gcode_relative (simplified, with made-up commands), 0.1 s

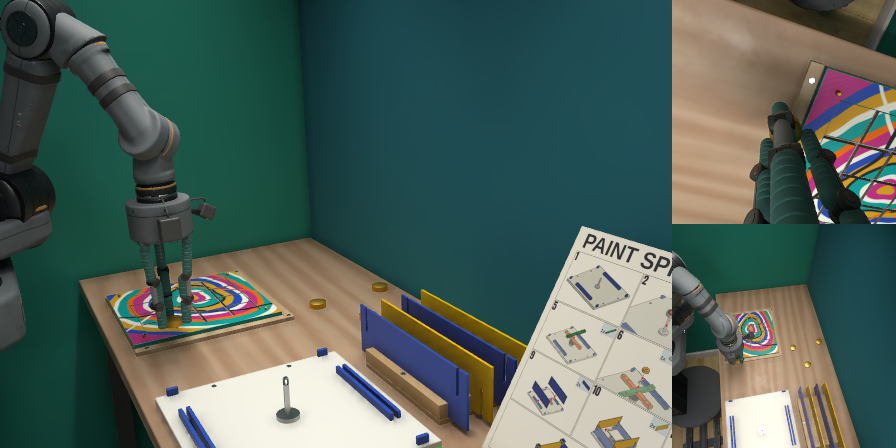R 379 -66 65, 1 -1 -100, -86 50 -2, 30. Base. Camera 138 -1195 522, 42 87 -27, 89 -45 -5

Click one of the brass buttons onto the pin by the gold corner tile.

G91 G1 X-10.9 Y14.1 Z-3.7 A0.0 B0.0 C0.0 S20.6
